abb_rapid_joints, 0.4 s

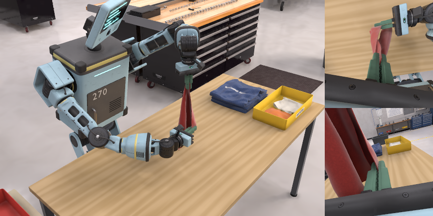R joints 64 0 -56 49 -45 52 -94, 545 153 205, 0 100 1, 100 0 -1, 2. L joints 134 24 -108 76 -61 95 22, 508 153 427, 1 1 -100, -44 -90 -1, 2. Torso joints 505. Base. Camera 1349 -973 1138, -57 64 -51, 75 66 -2
T_ROB_R: MoveAbsJ [64.2,0.4,-56.0,48.9,-44.9,51.7,-93.7], vmax, fine, tool0;
T_ROB_R: g_MoveTo 2.0;
T_ROB_L: MoveAbsJ [134.2,24.0,-107.8,75.6,-60.6,94.9,22.0], vmax, fine, tool0;
T_ROB_L: g_MoveTo 2.0;
Set_torso [505.0];
Set_base [0.0,0.0,0.0];

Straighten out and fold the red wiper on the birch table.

T_ROB_R: MoveAbsJ [65.6,2.2,-57.6,50.2,-46.1,51.8,-91.3], vmax, fine, tool0;
T_ROB_R: g_MoveTo 0.2;
T_ROB_L: MoveAbsJ [133.5,24.4,-106.5,76.0,-61.5,95.4,14.8], vmax, fine, tool0;
T_ROB_L: g_MoveTo 0.0;
Set_base [0.0,0.1,0.0];
